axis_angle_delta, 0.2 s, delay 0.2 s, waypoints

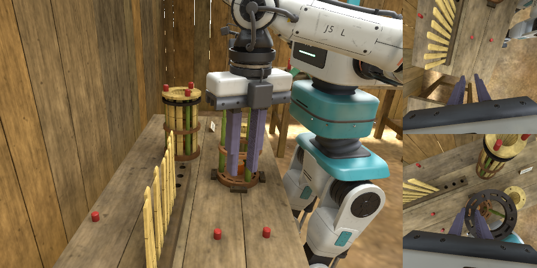R 356 -22 331, 14 -14 -98, -67 -74 1, 29. L 455 417 347, 0 0 -100, -98 -20 0, 28. Base. Camera 592 847 608, -13 -90 -41, -99 14 2

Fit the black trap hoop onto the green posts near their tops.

right position: 0.0 0.4 -0.8; rotation: 0.90 0.10 0.43 0.5; gripper: 1.8
left position: -0.1 -0.1 0.0; rotation: -0.22 -0.15 0.96 0.4
base: 0.0 0.0 0.0
